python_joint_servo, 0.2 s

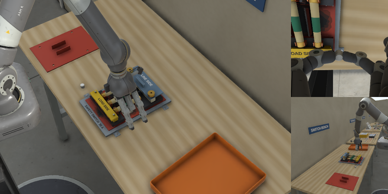R joints -35 40 -43 128 41 33 27, 470 -40 978, 1 -8 -100, 16 -98 8, 11, tips 0 -19 157, 30 100 175, 0 15 160, -30 100 175. Torso joints 909. Base. Camera 136 -1093 2293, 25 61 -75, 91 -42 -4
arm.servo_j([-0.619, 0.697, -0.747, 2.238, 0.714, 0.584, 0.471])
arm.gripper.move(0.011)
arm.move_thumb(0.000, -0.019, 0.157)
arm.move_index(0.030, 0.100, 0.175)
arm.move_middle(0.000, 0.015, 0.160)
arm.move_ring(-0.030, 0.100, 0.175)
torso.move(0.909)
base.move(0.000, 0.000, 0.000)

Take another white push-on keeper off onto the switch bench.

arm.servo_j([-0.544, 0.793, -0.731, 2.109, 0.699, 0.617, 0.462])
arm.gripper.move(0.000)
arm.move_thumb(0.000, 0.003, 0.142)
arm.move_index(0.030, 0.099, 0.175)
arm.move_middle(0.000, -0.021, 0.132)
arm.move_ring(-0.030, 0.099, 0.175)
